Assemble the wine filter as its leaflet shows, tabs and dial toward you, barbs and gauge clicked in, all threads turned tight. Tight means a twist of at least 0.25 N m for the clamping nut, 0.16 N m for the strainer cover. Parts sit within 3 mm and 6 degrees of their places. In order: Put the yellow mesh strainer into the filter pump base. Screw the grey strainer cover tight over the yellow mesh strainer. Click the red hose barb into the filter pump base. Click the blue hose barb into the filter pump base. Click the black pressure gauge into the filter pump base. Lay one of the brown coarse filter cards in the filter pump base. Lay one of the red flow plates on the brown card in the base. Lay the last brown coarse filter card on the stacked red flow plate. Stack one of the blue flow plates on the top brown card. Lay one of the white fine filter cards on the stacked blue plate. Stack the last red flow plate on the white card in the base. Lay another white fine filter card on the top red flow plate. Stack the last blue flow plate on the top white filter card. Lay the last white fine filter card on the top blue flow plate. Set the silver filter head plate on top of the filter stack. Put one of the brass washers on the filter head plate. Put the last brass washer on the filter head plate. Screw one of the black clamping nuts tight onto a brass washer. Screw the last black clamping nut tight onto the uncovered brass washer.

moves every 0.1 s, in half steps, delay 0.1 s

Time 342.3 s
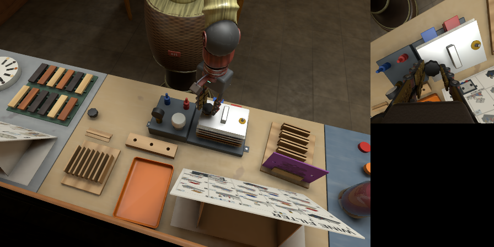C560 R522656359499600501578501437037e511510431

hold
hold
hold
hold
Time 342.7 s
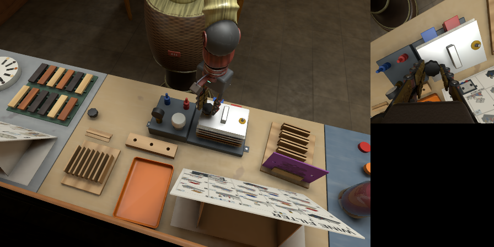C560 R522656359499600501578501437036e511510431

R499496502500508500500
R500496503500550500500
R500496503500594500500
R500496503500618500500
